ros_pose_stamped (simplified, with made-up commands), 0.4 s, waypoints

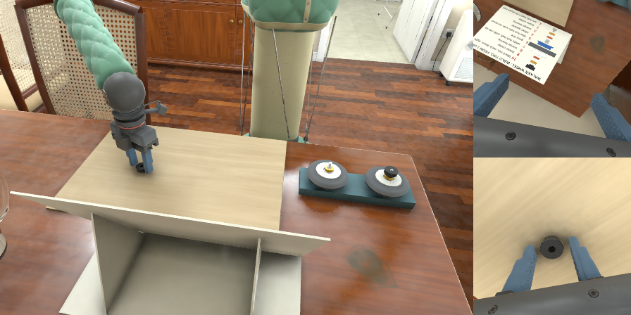R 803 -410 29, 0 0 -100, 47 88 0, 44. L 934 74 512, 30 -33 -90, 5 94 -33, 110. Camera 1414 -126 578, -77 -5 -64, -7 100 1
right_pose: {position: {x: 0.8032, y: -0.4104, z: 0.0291}, orientation: {x: 0.244, y: 0.970, z: 0.000, w: 0.001}}
right_gripper: {position: 0.0441}
left_pose: {position: {x: 0.9345, y: 0.0737, z: 0.5122}, orientation: {x: 0.000, y: 0.974, z: -0.168, w: 0.153}}
left_gripper: {position: 0.1100}

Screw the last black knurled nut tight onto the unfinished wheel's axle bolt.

right_pose: {position: {x: 0.8035, y: -0.4100, z: 0.0226}, orientation: {x: 0.244, y: 0.970, z: 0.000, w: 0.002}}
right_gripper: {position: 0.0202}
left_pose: {position: {x: 0.9343, y: 0.0735, z: 0.5123}, orientation: {x: 0.000, y: 0.974, z: -0.168, w: 0.153}}
